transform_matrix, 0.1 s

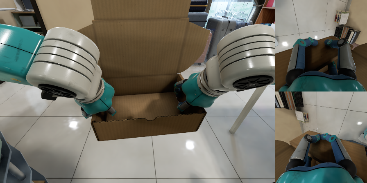R 468 -133 806, 58 7 -81, -64 65 -41, 12, tips 0 -6 123, 6 0 123, 0 19 123, -20 0 123. L 442 106 806, 59 5 -81, 50 76 41, 21, tips 0 21 121, 21 0 120, 0 -13 118, -6 0 121. Base. Head 1 35. Camera 164 2 1049, 81 2 -58, 2 -100 0
right matrix: -0.501 -0.640 0.583 0.468 -0.754 0.653 0.069 -0.133 -0.425 -0.405 -0.810 0.806; gripper: 0.012; thumb: 0.000 -0.006 0.123; index: 0.006 0.000 0.123; middle: 0.000 0.019 0.123; ring: -0.020 0.000 0.123
left matrix: -0.638 0.501 0.585 0.442 0.645 0.763 0.050 0.106 -0.421 0.410 -0.809 0.806; gripper: 0.021; thumb: 0.000 0.021 0.121; index: 0.021 0.000 0.120; middle: 0.000 -0.013 0.118; ring: -0.006 0.000 0.121
base: 0.000 0.000 0.000
head: 0.025 0.619

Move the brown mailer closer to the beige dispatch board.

right matrix: -0.501 -0.639 0.583 0.469 -0.754 0.653 0.069 -0.133 -0.425 -0.405 -0.809 0.806; gripper: 0.001; thumb: 0.000 0.001 0.118; index: -0.010 0.000 0.113; middle: 0.002 0.007 0.118; ring: -0.010 0.000 0.119
left matrix: -0.644 0.495 0.583 0.442 0.640 0.766 0.056 0.108 -0.419 0.409 -0.810 0.805; gripper: 0.017; thumb: 0.000 0.018 0.120; index: 0.018 0.000 0.119; ring: 0.002 0.000 0.116
base: -0.001 -0.001 0.021
